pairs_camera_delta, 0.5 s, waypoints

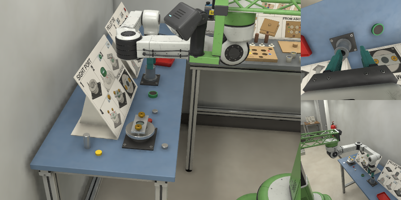R 5 -174 1768, -1 85 53, -20 52 -83, 54. Base. Camera 886, 0 -85 -52

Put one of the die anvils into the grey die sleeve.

position x=+19 y=+107 z=-164 rotation rx=-0.6 ry=+2.1 rz=+1.2 grip=-6 | base forward=+0 left=+0 turn_left=+0.0
